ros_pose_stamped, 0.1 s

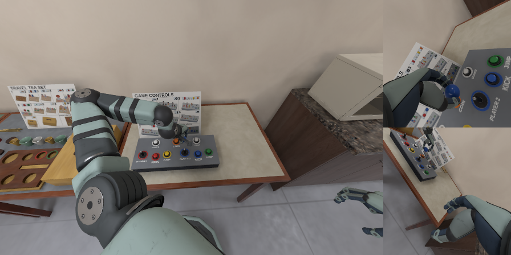R 392 -257 1133, 0 0 -100, 65 76 0, 53, tips 13 6 105, 20 72 105, 5 72 105, -8 34 55. L 403 310 982, 0 0 -100, -96 -29 0, 28, tips 13 -18 105, 20 -58 105, 5 -58 106, -9 -36 46. Base. Head 36 49. Camera 116 46 1518, 53 38 -76, 59 -81 0
right_pose: {position: {x: 0.3922, y: -0.2571, z: 1.1326}, orientation: {x: -0.344, y: -0.939, z: -0.002, w: 0.001}}
right_gripper: {position: 0.0532}
right_thumb: {thumb_x: 0.0127, thumb_y: 0.0060, thumb_z: 0.1045}
right_index: {index_x: 0.0200, index_y: 0.0717, index_z: 0.1053}
right_middle: {middle_x: 0.0053, middle_y: 0.0719, middle_z: 0.1052}
right_ring: {ring_x: -0.0082, ring_y: 0.0337, ring_z: 0.0551}
left_pose: {position: {x: 0.4033, y: 0.3104, z: 0.9821}, orientation: {x: -0.804, y: 0.595, z: 0.002, w: 0.002}}
left_gripper: {position: 0.0278}
left_thumb: {thumb_x: 0.0129, thumb_y: -0.0175, thumb_z: 0.1048}
left_index: {index_x: 0.0200, index_y: -0.0577, index_z: 0.1052}
left_middle: {middle_x: 0.0054, middle_y: -0.0581, middle_z: 0.1058}
left_ring: {ring_x: -0.0090, ring_y: -0.0359, ring_z: 0.0465}
base: {forward: 0.0000, left: 0.0000, turn_left: 0.000}
head: {pan: 0.630, tilt: 0.858}

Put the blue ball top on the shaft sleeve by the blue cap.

right_pose: {position: {x: 0.3922, y: -0.2575, z: 1.1324}, orientation: {x: -0.344, y: -0.939, z: -0.002, w: 0.001}}
right_thumb: {thumb_x: 0.0126, thumb_y: 0.0061, thumb_z: 0.1045}
right_index: {index_x: 0.0200, index_y: 0.0719, index_z: 0.1053}
right_middle: {middle_x: 0.0052, middle_y: 0.0721, middle_z: 0.1053}
right_ring: {ring_x: -0.0082, ring_y: 0.0337, ring_z: 0.0548}
left_pose: {position: {x: 0.3980, y: 0.3021, z: 0.9520}, orientation: {x: -0.847, y: 0.532, z: -0.002, w: 0.000}}
left_gripper: {position: 0.0128}
left_thumb: {thumb_x: 0.0129, thumb_y: -0.0306, thumb_z: 0.1018}
left_index: {index_x: 0.0190, index_y: -0.0512, index_z: 0.1038}
left_middle: {middle_x: 0.0053, middle_y: -0.0505, middle_z: 0.1033}
left_ring: {ring_x: -0.0091, ring_y: -0.0359, ring_z: 0.0464}
base: {forward: 0.0002, left: 0.0002, turn_left: 0.000}
